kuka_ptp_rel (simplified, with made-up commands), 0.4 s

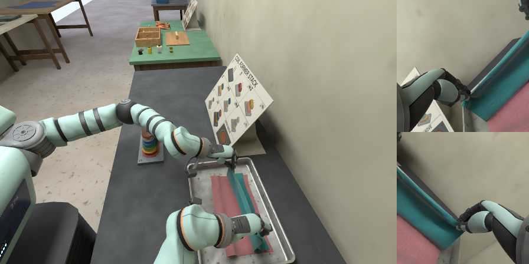R joints 101 49 -61 85 56 -79 87, 769 -109 899, 42 0 -91, 91 0 42, 0, tips 13 40 104, 18 50 106, 4 54 105. L joints 104 48 -64 84 57 -78 89, 769 100 899, 42 0 -91, -91 0 -42, 0, tips 11 -36 105, 18 -43 106, 3 -43 106. Torso joints 75. Base. Camera 600 -269 1403, 12 73 -67, 99 -15 0

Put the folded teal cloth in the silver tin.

R: PTP_REL {A1 -3.62, A2 1.74, A3 -0.73, A4 6.97, A5 4.58, A6 -5.47, A7 4.53}
L: PTP_REL {A1 -3.63, A2 2.02, A3 -0.77, A4 7.48, A5 3.74, A6 -5.00, A7 4.81}
L: GRIP(0.2)
